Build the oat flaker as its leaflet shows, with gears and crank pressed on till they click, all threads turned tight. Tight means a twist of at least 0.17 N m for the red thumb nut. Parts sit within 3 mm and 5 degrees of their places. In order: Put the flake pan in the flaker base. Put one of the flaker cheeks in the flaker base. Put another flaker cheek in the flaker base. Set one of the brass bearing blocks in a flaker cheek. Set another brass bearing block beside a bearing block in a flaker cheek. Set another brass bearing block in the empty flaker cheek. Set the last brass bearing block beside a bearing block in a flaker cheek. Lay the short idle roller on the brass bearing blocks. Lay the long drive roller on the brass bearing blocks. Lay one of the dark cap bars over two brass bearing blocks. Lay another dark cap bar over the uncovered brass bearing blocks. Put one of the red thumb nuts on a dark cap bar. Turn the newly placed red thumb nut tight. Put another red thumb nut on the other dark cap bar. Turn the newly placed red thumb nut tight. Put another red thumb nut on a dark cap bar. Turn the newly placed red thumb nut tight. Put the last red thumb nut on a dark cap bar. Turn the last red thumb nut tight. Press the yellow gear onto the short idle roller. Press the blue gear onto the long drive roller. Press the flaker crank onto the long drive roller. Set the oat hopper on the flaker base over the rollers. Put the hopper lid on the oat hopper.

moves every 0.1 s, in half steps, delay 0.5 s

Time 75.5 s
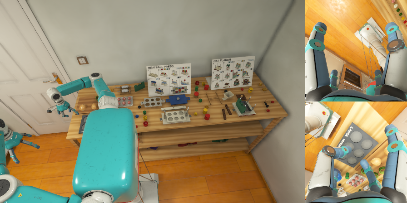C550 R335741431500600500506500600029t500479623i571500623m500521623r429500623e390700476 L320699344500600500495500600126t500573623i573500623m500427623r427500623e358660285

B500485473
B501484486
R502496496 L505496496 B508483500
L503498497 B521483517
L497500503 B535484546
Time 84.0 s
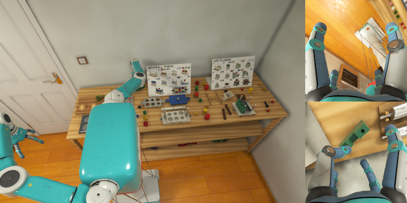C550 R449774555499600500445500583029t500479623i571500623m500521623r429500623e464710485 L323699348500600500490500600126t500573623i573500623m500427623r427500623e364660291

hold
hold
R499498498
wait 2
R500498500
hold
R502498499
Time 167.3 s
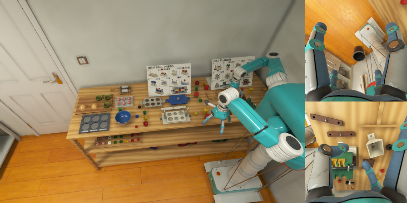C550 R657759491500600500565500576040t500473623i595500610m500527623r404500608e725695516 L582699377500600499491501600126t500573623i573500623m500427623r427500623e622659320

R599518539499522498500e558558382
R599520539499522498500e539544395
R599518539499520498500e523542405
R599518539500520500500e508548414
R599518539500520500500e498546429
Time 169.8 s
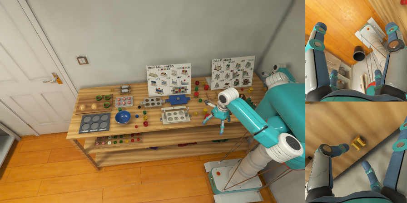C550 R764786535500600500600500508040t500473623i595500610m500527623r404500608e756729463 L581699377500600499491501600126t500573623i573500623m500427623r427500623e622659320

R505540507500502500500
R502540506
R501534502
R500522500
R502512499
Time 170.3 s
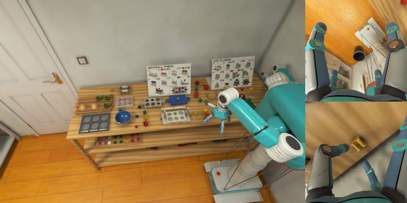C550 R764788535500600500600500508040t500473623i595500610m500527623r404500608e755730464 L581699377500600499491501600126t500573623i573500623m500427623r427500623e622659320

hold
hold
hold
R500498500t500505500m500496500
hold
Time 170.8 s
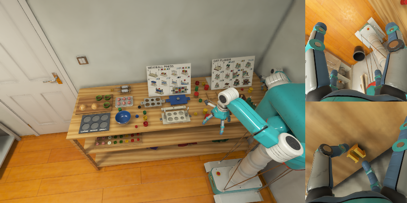C550 R764798537500600500600500508040t500473623i595500610m500527623r404500608e752733466 L581699377500600499491501600126t500573623i573500623m500427623r427500623e622659320

Rm500496500
Rt500505500m500495500
Rt500505500
Rm500495500
Rt500505500m500495500
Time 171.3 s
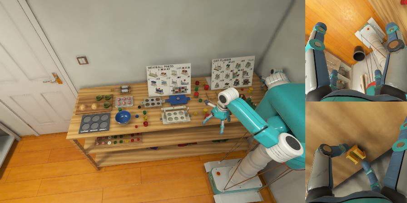C550 R765799537500600500600500507039t500474623i595500610m500526623r404500608e752733466 L581699377500600499491501600126t500573623i573500623m500427623r427500623e622659320

Rt500505500m500495500
Rt500505500m500495500
Rt500501499m500498499
Rt500505497i500500499m500491495r502500502
Rt500510494i497500502m500484491r504500503
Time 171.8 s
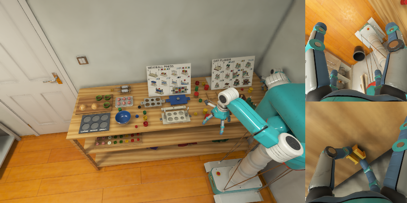C550 R764799537500600500600500507025t500481623i595500610m500520623r404500608e752733466 L581699377500600499491501600126t500573623i573500623m500427623r427500623e622659320

Rt500513493i495500504m500481489r505500504
Rt500513493i494500504r505500504
Rt500511494i496500503r505500504
Rt500507496i497500502m500490495r505500504
Rt500504499m500495498r506500504
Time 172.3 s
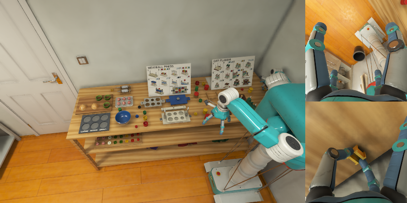C550 R765798537500600500600500507019t500484623i595500610m500517623r404500609e752733466 L581699377500600499491501600126t500573623i573500623m500427623r427500623e622659320

Rr506500504
Rr506500504
Rt500503498i503500498m500494497r493500495
Rr492500495
Rr493500495
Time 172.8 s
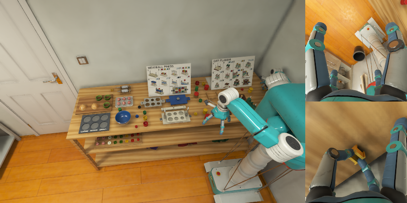C550 R764799537500600500600500507013t500487622i585500618m500513621r411500614e752733466 L581699377500600499491501600126t500573623i573500623m500427623r427500623e622659320

Rt500504498r495500496
Ri503500498
Rr496500497
Ri503500498r496500496
hold
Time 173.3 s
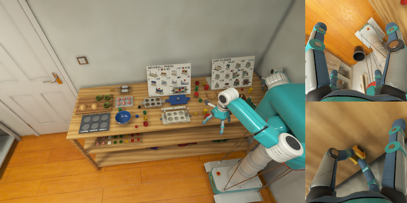C550 R764798537500600500600500507014t500487622i583500619m500514622r411500615e752733466 L581699377500600499491501600126t500573623i573500623m500427623r427500623e622659320

hold
hold
R500488500
R498478501
R490464497500496500500
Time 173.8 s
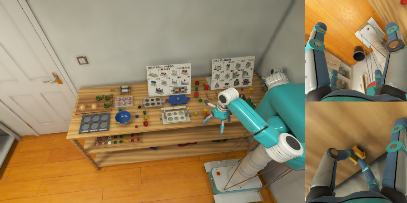C550 R765799537500600500600500507014t500487622i585500618m500514621r405500609e752733466 L581699377500600499491501600126t500573623i573500623m500427623r427500623e622659320

R478450491500490500500
R458442483500484500500
R441440477500478500500
R429440472500474500500
R422440471499472503500
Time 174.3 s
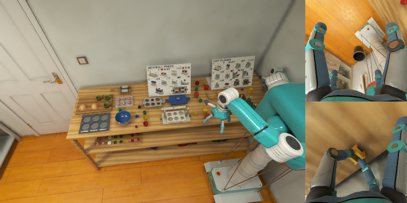C550 R764796537500600500600500508014t500487622i586500617m500514621r407500611e752732466 L581699377500600499491501600126t500573623i573500623m500427623r427500623e622659320

R419440469499470503500
R419440469500468500500
R417442470500470500500
R417442470498470501500
R417440470498470501500
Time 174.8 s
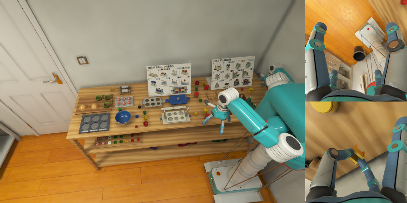C550 R751782532501600501597499524014t500487622i586500617m500514621r407500611e756730459 L581699377500600499491501600126t500573623i573500623m500427623r427500623e622659320

R420440471501470502500
R419442469501470502500
R417444470498470501500
R413454470498470501500e494474560
R410464468500470500500e489474563
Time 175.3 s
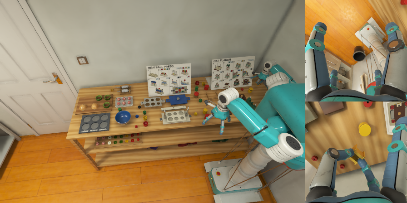C550 R728766523500600500586500551014t500487622i586500617m500514621r407500611e758727458 L581699377500600499491501600126t500573623i573500623m500427623r427500623e622659320

R409476466500470500500e482474568
R405488466499470503500e472476576
R402494465499470503500e461474582
R400498463500468500500e447472591
R400498463500468500500e439446598
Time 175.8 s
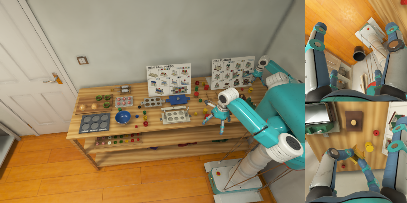C550 R705751514500600500568500574014t500487622i586500617m500514621r407500611e757723470 L581699377500600499491501600126t500573623i573500623m500427623r427500623e622659320

R402498463501470502500e428438596
R402498463501470502500e408464586
R402498463499470503500e388488572
R400496463498470501500
R401496461498470501500
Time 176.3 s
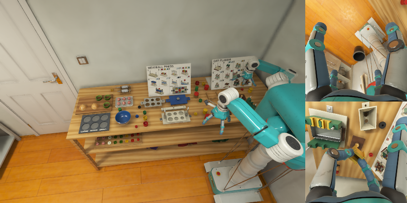C550 R679748505501600500543499590014t500487622i586500617m500514621r407500611e747716492 L581699377500600499491501600126t500573623i573500623m500427623r427500623e622659320

R401496461501470502500
R401496461501468502500
R401496461498468501500
R406496461498470501500
R420496467499474503500e400432500
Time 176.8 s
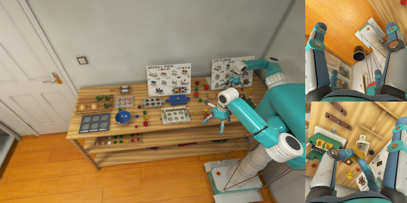C550 R652749494501600500516500599014t500487622i586500617m500514621r407500611e721706515 L581699377500600499491501600126t500573623i573500623m500427623r427500623e622659320

R436496474499480503500e421438492
R444498480498482501500
R439498477498480501500
R425498469498476501500
R418498466500474500500
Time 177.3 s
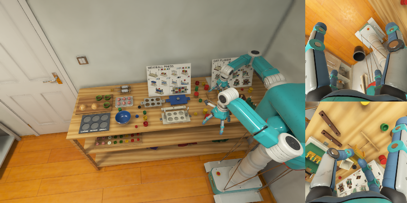C550 R625749484501600500487500599014t500487622i586500617m500514621r407500611e686694523 L581699377500600499491501600126t500573623i573500623m500427623r427500623e622659320

R420496465500474500500
R432496469501478502500
R452496479501484502500
R473496489499490503500
R490496495
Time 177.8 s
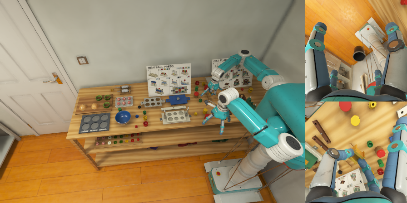C550 R607749478501600500467500595014t500487622i586500617m500514621r407500611e665695520 L581699377500600499491501600126t500573623i573500623m500427623r427500623e622659320

R499498498500500500500
hold
hold
B502500502
B510500509
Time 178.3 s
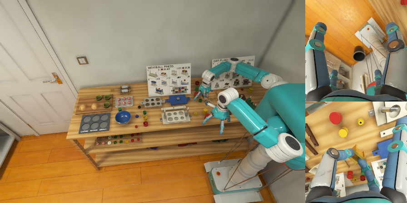C550 R590748471500600500451500587014t500487622i586500617m500514621r407500611e649704513 L581699377500600499491501600126t500573623i573500623m500427623r427500623e622659320

B523500521
R492500496 B535501533
B545501544
R495498497 B554502552
L502498499 B560504555
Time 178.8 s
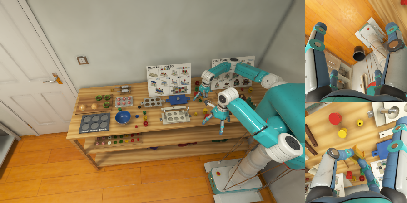C550 R590748471500600500451500587014t500487622i586500617m500514621r407500611e648704512 L581699377500600499491501600126t500573623i573500623m500427623r427500623e622659320

B561505552
R497498496 B559506548
L502496500 B555507538
B548508523
B537509509
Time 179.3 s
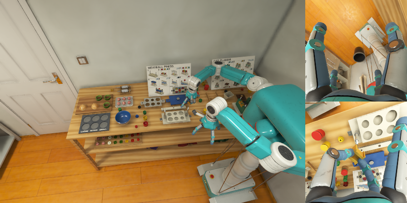C550 R558748454500600500440500580014t500487622i586500617m500514621r407500611e611704502 L562699359500600499478501598126t500573623i573500623m500427623r427500623e609659308

R508494506 L508494506 B525510498
B512511485
B504512478
B501510486
B502509488
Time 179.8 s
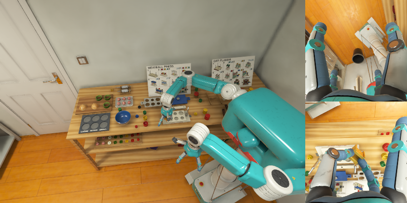C550 R512749417500600500424500565014t500487622i586500617m500514621r407500611e554704476 L536700326501600500457501590126t500573623i573500623m500427623r427500623e595659286

B502509481
B502509472
B501508468
R506496504 B501506464
L502498500 B501505459
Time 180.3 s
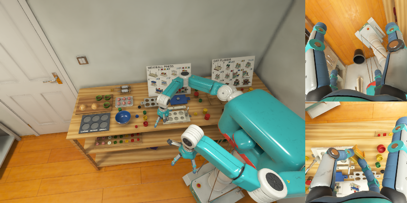C550 R509748418500600500425500566014t500487622i586500617m500514621r407500611e551704476 L532699326500600499459501591126t500573623i573500623m500427623r427500623e589659285

B501504452
L498500502 B500503444
R503498504 B499501441
L502496501 B499499439
B499497435
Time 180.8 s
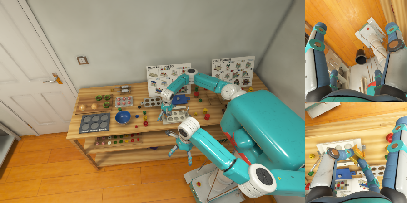C550 R517748430500600500433500574014t500487622i586500617m500514621r407500611e564704484 L530699337500600499468501595126t500573623i573500623m500427623r427500623e582659290

B500495428
R501498502 L501498502 B499493424
B499491423
B498488421
R501498502 L501498502 B498485419
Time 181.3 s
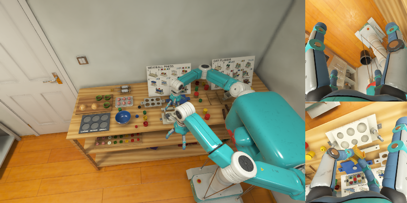C550 R535748453500600500449500586014t500487622i586500617m500514621r406500611e593704495 L528699358500600499488501599126t500573623i573500623m500427623r427500623e570659302

B498483417
B498480415
L500498500 B498477416
B500475410
B502473409
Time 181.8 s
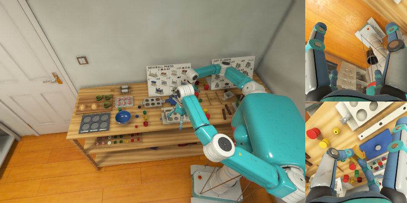C550 R566748477500600500475500597014t500487622i586500617m500514621r406500611e633704502 L533699388500600499517501599126t500573623i573500623m500427623r427500623e558659323

B502470420
B502467432
B502464432
R500498500 B501462433
B500459441
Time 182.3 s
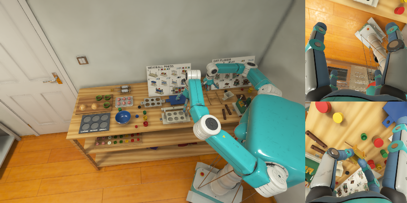C550 R607748492500600500506500600014t500487622i586500617m500514621r406500611e679704495 L548699418500600500546500589126t500573623i573500623m500427623r427500623e552659348

B500457440
B500455437
B500452451
B500450462
R496496500 B499448462
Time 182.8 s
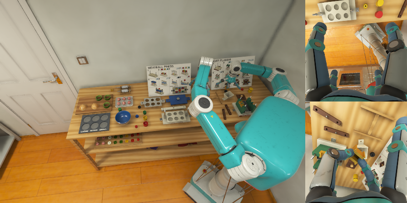C550 R649748496500600500537500593014t500487622i586500617m500514621r406500611e718704476 L570699444500600500572501570126t500573623i573500623m500427623r427500623e552659376

B499447468
B498444474
R500498500 B498443476
B498442479
B498440487
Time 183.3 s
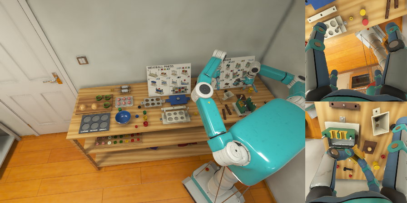C550 R682749490500600500559500581014t500487622i586500617m500514621r406500611e744704453 L592699460499600500587501549126t500573623i573500623m500427623r427500623e557659399

R500498502 B497439499
L496496498 B496438499
B496439494
L504496494
hold
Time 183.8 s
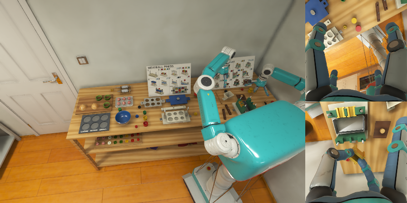C550 R701748483500600500571500570014t500487622i586500617m500514621r406500610e756704437 L608699466500600500594501535126t500573623i573500623m500427623r427500623e563659412

hold
hold
hold
hold
hold
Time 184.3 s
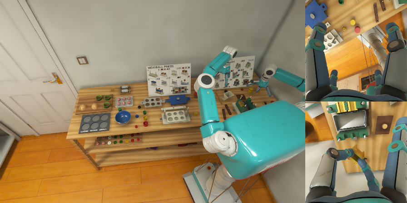C550 R703748482500600500573500568014t500487622i586500617m500514621r406500610e757704434 L610699467499600500594501533126t500573623i573500623m500427623r427500623e564659414

hold
hold
R500496498
R500492498 B499500501
R500484498
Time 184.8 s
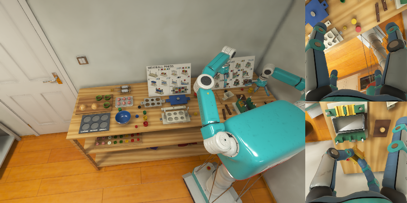C550 R700748483500600500571500570014t500487622i586500617m500514621r406500610e755704437 L607699467499600500594501535126t500573623i573500623m500427623r427500623e563659412

R502480498500506500500 L504498498
R509488493500516502500 L508498501500502500500
R511506489500530502500
R504534496500544502500
R494562503498552502500 L494498501500498500500
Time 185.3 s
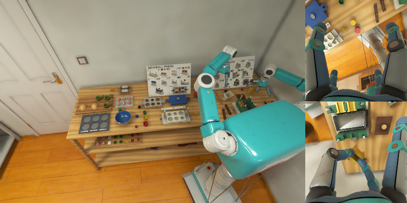C550 R702748483500600500572500569014t500487622i586500617m500514621r405500610e756704436 L608699468499600500594501534126t500573623i573500623m500427623r427500623e563659414

R494582505498558502500 L494500503
R498582500500552502500 L498498498
R502568496500540500500
R498548496500524500500 L497496494
R498530500500510500500
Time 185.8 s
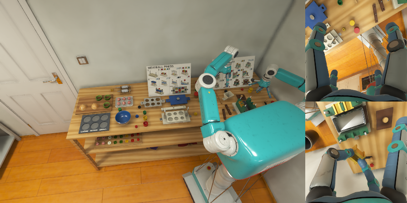C550 R704750481499600500586501551014t500487622i587500617m500514621r405500610e758705433 L611699467499600500595501532126t500573623i573500623m500427623r427500623e565659414

R500514502
R500504498
R500498496
L502496496
hold
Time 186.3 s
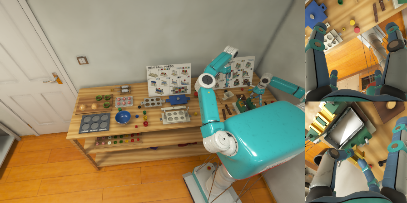C550 R703769481497600499599503512014t500487622i587500617m500514621r405500610e756716431 L610699467499600500595501532126t500573623i573500623m500427623r427500623e564659414

hold
hold
R502494500
hold
hold
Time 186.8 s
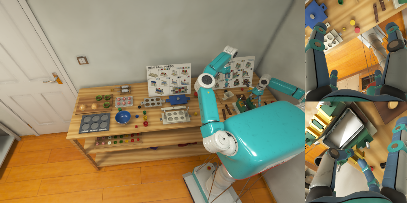C550 R703772482497600499599503511014t500487622i587500617m500514621r405500610e755717430 L610699468499600500595501532126t500573623i573500623m500427623r427500623e564659414

hold
R500502498510500503500
R502506498519500504500
R504508496518500502500
R502508496516500502500
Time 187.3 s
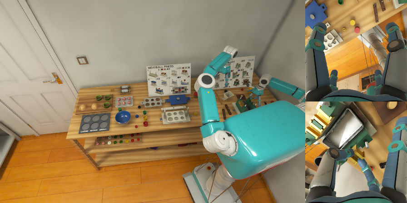C550 R703771482497600499599503511014t500487622i587500617m500514621r405500610e755717430 L610699468499600500595501532126t500573623i573500623m500427623r427500623e564659414

R500510498510500501500
R500510500
R500508500
R502504498
R502500496
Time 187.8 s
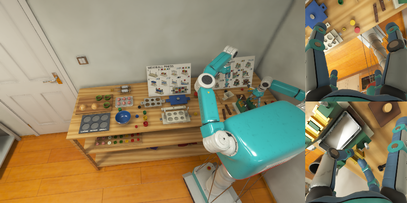C550 R703773482495599510599503511014t500487622i587500617m500514621r405500610e758717427 L610699468499600500595501532126t500573623i573500623m500427623r427500623e564659414

R501498494
hold
R500500498
R500502502490500499500
R500506504480500498500
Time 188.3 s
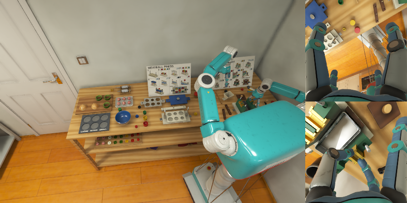C550 R703776482495599513599503512014t500487622i587500617m500514621r405500610e759718425 L610699468499600500595501532126t500573623i573500623m500427623r427500623e564659414

R498508502480500498500
R498510500488500499500
R500508500
R502506498498500500500
hold
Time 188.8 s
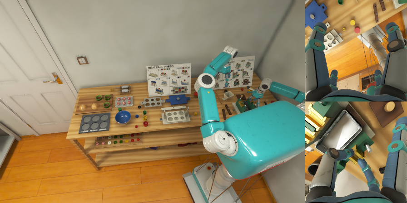C550 R704777482495600508599504511014t500487622i587500617m500513621r405500610e758719426 L610699468499600500595501532126t500573623i573500623m500427623r427500623e564659414

hold
hold
hold
hold
R502500498
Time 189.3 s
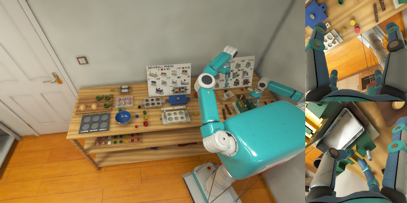C550 R703780482496600499599504511014t500487622i587500617m500514621r405500610e754721429 L610699468499600500595501532126t500573623i573500623m500427623r427500623e564659414

hold
hold
Rt500503499i502500498m500496498r498500498
Rt500501499i501500499m500498499r499500499
Rt500499500i499500500m500501500r499500500
